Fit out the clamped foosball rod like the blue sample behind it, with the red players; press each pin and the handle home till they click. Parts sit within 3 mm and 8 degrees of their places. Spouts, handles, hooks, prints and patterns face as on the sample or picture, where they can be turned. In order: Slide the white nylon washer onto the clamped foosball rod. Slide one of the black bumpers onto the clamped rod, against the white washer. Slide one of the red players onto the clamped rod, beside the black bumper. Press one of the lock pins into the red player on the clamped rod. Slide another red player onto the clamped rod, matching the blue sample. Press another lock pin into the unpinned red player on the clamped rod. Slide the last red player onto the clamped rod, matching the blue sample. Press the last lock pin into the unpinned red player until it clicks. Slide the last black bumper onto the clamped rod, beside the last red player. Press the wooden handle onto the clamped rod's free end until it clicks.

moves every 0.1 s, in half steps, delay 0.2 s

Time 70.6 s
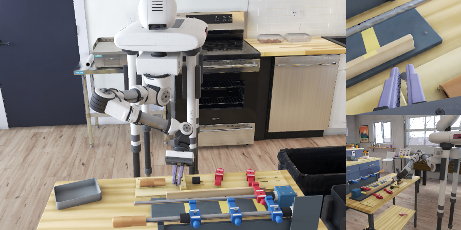C521 R499694557485561422402500519010e424623603

R533470488500508500500
R553474481500510500500e563496461
R570478473498514501500e586502449
R586482469498516501500e606508444
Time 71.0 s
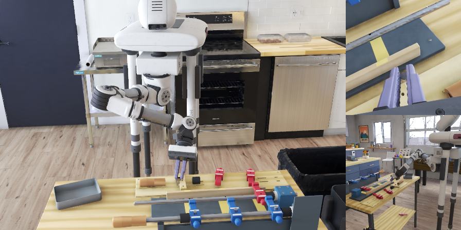C521 R503687556483561422402500522010e428620602

R595486467500518500500e614514449
R597488466500518500500
R597490466501518502500e622498470
R597488466500518500500e626486482
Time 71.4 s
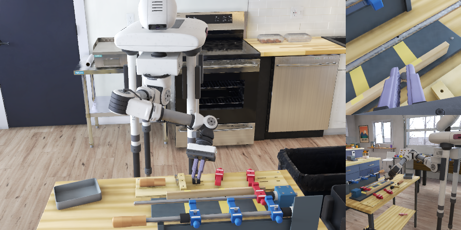C521 R523682548472561426406500535010e455623588

R599484466500518500500e622494490
R599486466500518500500e619508497
R597490466500518500500e623500509
R597488466500518500500e623500519
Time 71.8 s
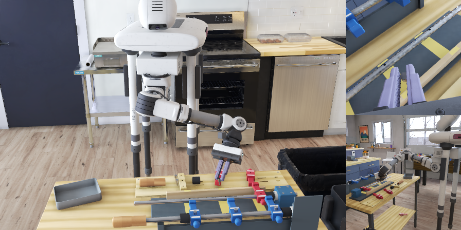C521 R542680542463561430411499546010e476621586

R595486467499516498500
R583494471499514498500
R568502475500512500500
R549508482498508501500
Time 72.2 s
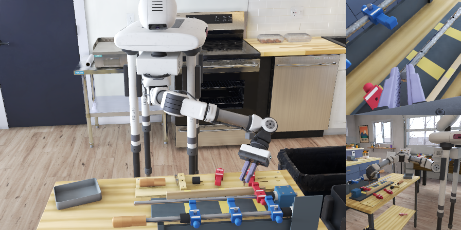C521 R563677535454561436419499558010e503623589

R532510486497506500500
R516512491
R505510496500500500500
R499506498
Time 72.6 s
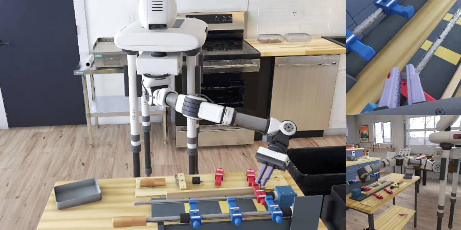C521 R575678532449561440423499564010e520629595

hold
hold
hold
hold
